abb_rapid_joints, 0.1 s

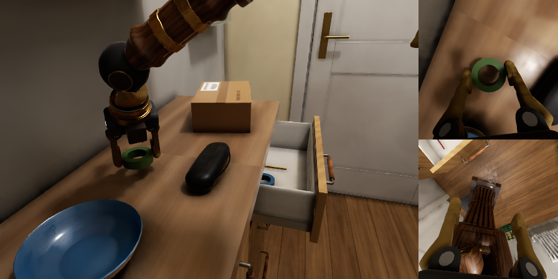R joints 131 11 74 102 128 78 -100, 365 13 409, 0 0 -100, 0 -100 0, 100. L joints 116 35 -27 54 40 -45 -68, 552 624 224, 41 -2 -91, -5 -100 0, 62. Torso joints 428. Camera 60 688 486, 81 -38 -45, -45 -89 -4
T_ROB_R: MoveAbsJ [130.9,11.1,73.8,101.5,127.9,77.6,-99.8], vmax, fine, tool0;
T_ROB_R: g_MoveTo 100.0;
T_ROB_L: MoveAbsJ [116.1,34.6,-26.6,54.2,40.1,-44.9,-68.5], vmax, fine, tool0;
T_ROB_L: g_MoveTo 62.3;
Set_torso [427.8];

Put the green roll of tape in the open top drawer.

T_ROB_R: MoveAbsJ [130.9,11.1,73.9,101.6,127.8,77.6,-99.7], vmax, fine, tool0;
T_ROB_L: MoveAbsJ [125.7,29.0,-26.1,70.2,39.0,-38.3,-72.1], vmax, fine, tool0;
T_ROB_L: g_MoveTo 53.0;
